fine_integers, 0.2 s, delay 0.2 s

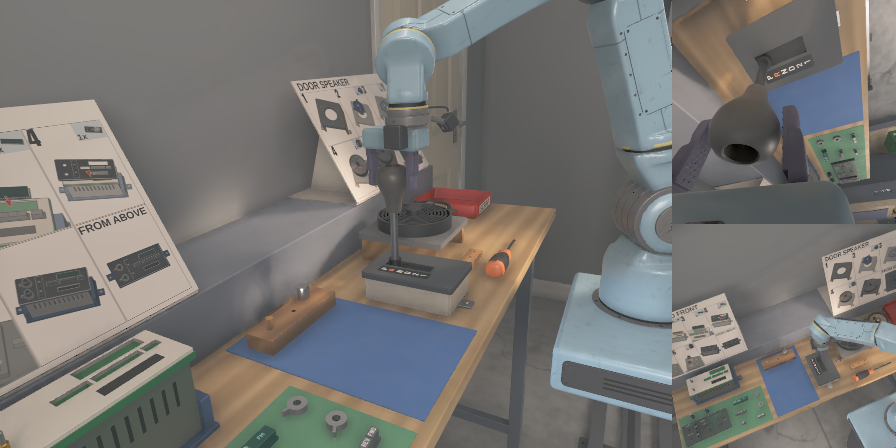R 410 247 201, 0 0 -100, -98 19 0, 66. Base. Camera 119 919 379, 52 -80 -31, -85 -52 -7
41024,24691,20124,19979,-24228,-71,6554,0,0,0

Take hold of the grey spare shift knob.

41545,22340,20176,27595,-15142,-20,6554,-1,11,0
